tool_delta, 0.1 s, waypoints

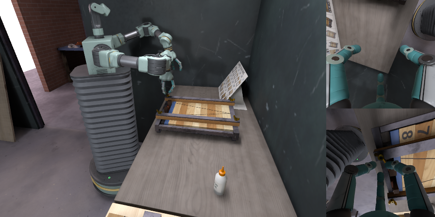R 9 504 1184, -1 100 0, 55 0 -83, 24, tips 0 -20 147, 17 10 146, -18 10 147. L 73 423 1422, 24 97 -3, -85 20 -49, 100, tips 0 58 147, 51 -29 146, -50 -29 147. Base. Camera 663, -1 48 88, 100 3 0

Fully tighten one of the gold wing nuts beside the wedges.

R504496500500500491501t500501500i500500500m501500500 L500501500500500500501t500500500i499501500m499500500 B500500500
